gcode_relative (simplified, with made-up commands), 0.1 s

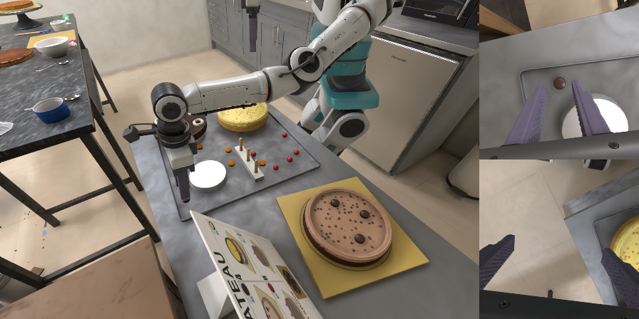R 372 -15 218, 0 0 -100, 0 100 0, 128. L 540 625 60, 11 5 -99, 50 -87 1, 38. Base. Camera 332 985 545, 9 -70 -71, -100 -8 -5

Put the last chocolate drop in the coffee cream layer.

T2 G91 G1 X0.1 Y1.0 Z-9.1
